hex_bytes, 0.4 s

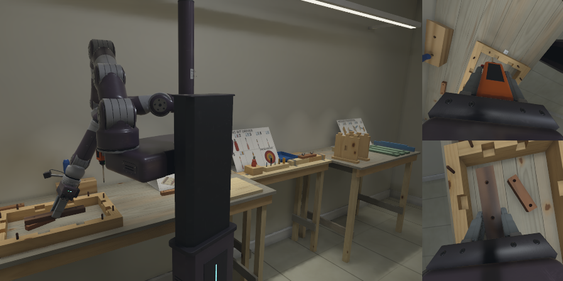R -610 516 1062, -38 88 -27, -57 0 82, 37. L -496 319 1282, 1 100 2, 75 0 -66, 46. Base. Camera 1414, 0 20 98, 100 -2 0

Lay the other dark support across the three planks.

7F87FE7CB800800800FFF8008008008008008009CF800800800
